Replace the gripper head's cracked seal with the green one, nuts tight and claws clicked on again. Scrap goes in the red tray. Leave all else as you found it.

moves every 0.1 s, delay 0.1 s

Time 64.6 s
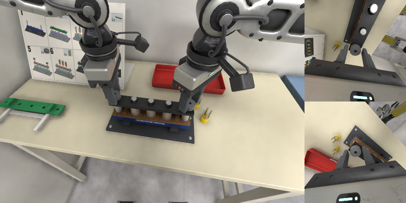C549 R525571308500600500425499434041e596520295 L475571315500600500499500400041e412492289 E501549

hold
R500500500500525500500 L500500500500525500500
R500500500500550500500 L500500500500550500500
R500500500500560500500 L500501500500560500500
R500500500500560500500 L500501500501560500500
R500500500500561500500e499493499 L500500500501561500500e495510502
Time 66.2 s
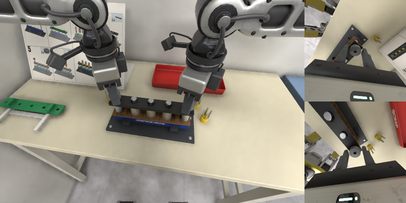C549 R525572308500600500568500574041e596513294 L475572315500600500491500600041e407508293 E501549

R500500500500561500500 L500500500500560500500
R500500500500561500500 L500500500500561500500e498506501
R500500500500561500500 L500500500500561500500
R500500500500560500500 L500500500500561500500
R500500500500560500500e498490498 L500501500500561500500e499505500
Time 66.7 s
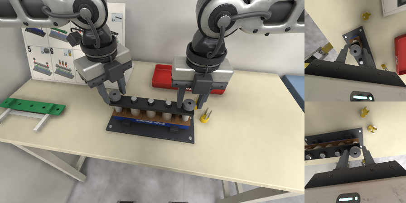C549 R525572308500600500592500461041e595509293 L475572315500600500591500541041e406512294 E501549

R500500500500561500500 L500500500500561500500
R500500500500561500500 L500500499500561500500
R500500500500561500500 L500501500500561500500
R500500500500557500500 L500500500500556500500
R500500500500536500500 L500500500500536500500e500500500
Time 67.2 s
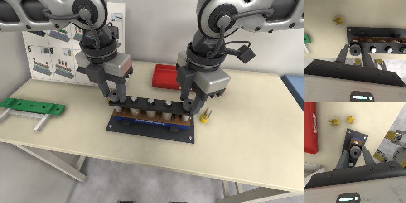C549 R525572308500600500511500401041e595505291 L475572315500600500581500441041e406515294 E501549

hold
R500500500500502500500
hold
L500500500500500500500
hold
R500500500500500500460 L500500500500500500460
hold
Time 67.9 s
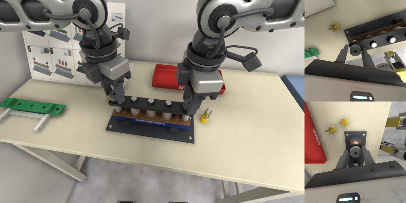C549 R525572308500600500506500400035e595504291 L475572315500600500578500437031e406514294 E501549

hold
hold
hold
hold
R500500501500475500500e499502501 L500500500500475500500
R500500501500450500500 L500499500500450500500
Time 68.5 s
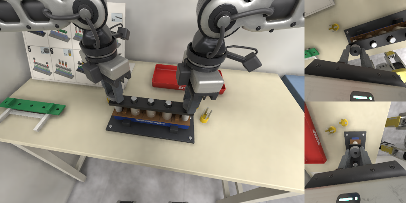C549 R525572308500600500530500405031e595504291 L475572315500600500591500458031e406514294 E501549

R500500501500440500500 L500499500500440500500
R500500501500439500500 L500499500500439500500
R500499501500439500500e501506502 L500499500500439500500e501492498
R500499501500439500500 L500499500500439500500
R500499501500439500500 L500499500500439500500
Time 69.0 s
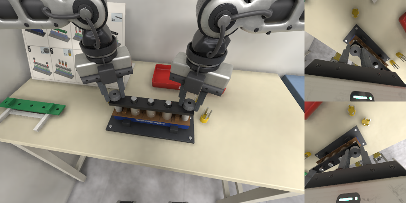C549 R525572308500600500597500474031e595509293 L475572315500600500584500554031e406511294 E501549

R500499501500439500500 L500499500500439500500e500492498
R500499501501439500500 L499498500500439500500
R500499501501439500500e501505501 L499498500500439500500
R500499501500439500500 L499498500500439500500
R500499501500439500500 L499498500500439500500e501490497
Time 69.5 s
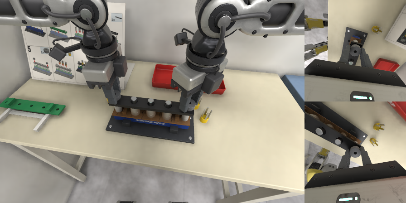C549 R525572308500600500556500583031e596513293 L475572315500600500477500597031e407508293 E501549

R500498501500439500500 L499498500500439500500
R500498501500439500500e502503500 L499498500500439500500
R500498501500439500500 L499498500500439500500
R500498501500439500500 L500498500500439500500e502489497
R500498501500439500500 L500497499500439500500
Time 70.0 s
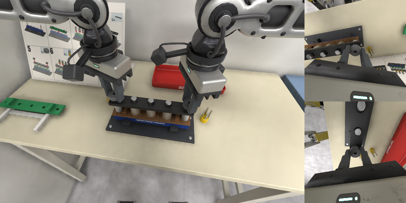C549 R525572308500600500460500592031e596516294 L475572315500600500406500533031e408503292 E501549

R500498501500440500500 L500497499500439500500e503487496
R500498501500440500500 L500497499500439500500
R500499501500439500500 L500499500500439500500
R500500500500439500500e500504500 L500500500500439500500e504488496
R500499500500439500500 L500500500500439500500
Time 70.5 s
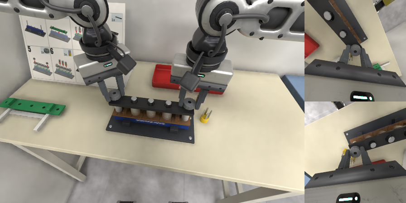C549 R525571308500600500400500493031e596519295 L475571315500600500438500422031e410497290 E501549

R500499501500439500500 L500500500500439500500
R500500500500443500500 L500500500500443500500
R500500500500464500500 L500499500500464500500
R500500501500486500500
L500500500500498500500
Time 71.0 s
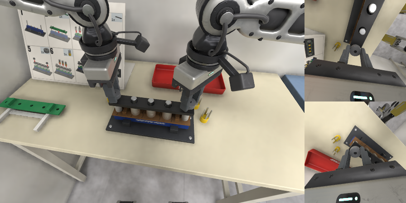C549 R525571308500600499426500433031e596522295 L475571315500600500498500400031e412492289 E501549

Le501497499
hold
hold
R500491500 L500492500
R500482500e501488498 L500483500
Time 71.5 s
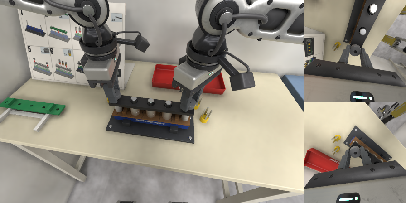C549 R525568308500600500426500433031e596521295 L475569315500600500499500400031e412491288 E501549

R500476500 L500476500
R500477500 L500476500
R500485500 L500484500
hold
hold
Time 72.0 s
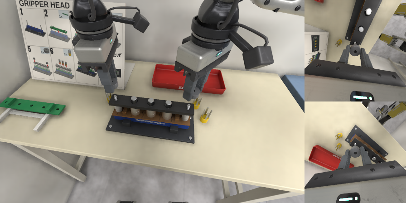C549 R525561308500600500425500433031e595516294 L475561315500600500499500400031e411488285 E501549

hold
R509507496500522500500 L494506505500520500500
R519514491500544500500 L487512510500541500500
R528521487500554500500e529505480 L481517513500552499500
R533525485500556500500e532507475 L477519515500556500500
R534529484500558500500e533512472 L475521517500559500500
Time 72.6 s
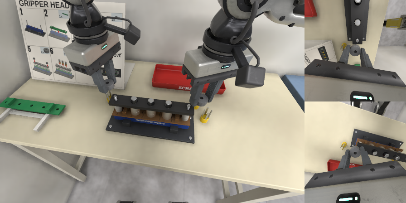C549 R534568304500600500401500489031e606519287 L469566319500600500443500418031e405498287 E501549

R533532485500558500500e530514471 L475522517501560500500e487521500
R532532486500558500500 L475522517501560500500
R531532485500558500500 L476522517501559500500
R529531486500557500500 L476522517501559500500
R527528488500556500500 L475522517501560501500
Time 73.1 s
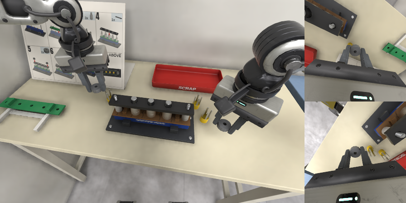C549 R551584296500600500442500582031e621527270 L456578329500600500401500512031e398509287 E501549

R522522490500554500500 L475522516501560501500e492516498
R516518493500548500500 L476522516500559500500e495512499
R508517496500530500500 L477521515500558500500
R503517499 L479520514500556500500
R500514500 L484516512501551500500
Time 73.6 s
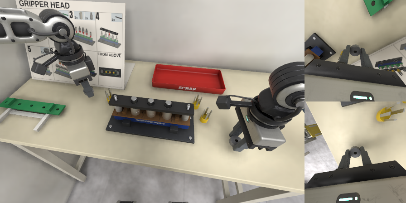C549 R560596292500600500516500599031e625531262 L443590337500600500464500593031e394517286 E501549

R500509500 L488513509501544500500
R500504500 L493513504500528500500
L498516501
L501514500
L500509500
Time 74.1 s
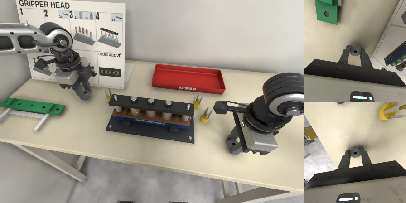C549 R560599292500600500515500599031e625532262 L439598340500600500515500599031e394522287 E501549

L500504500
hold
hold
L500501500500500500515
hold
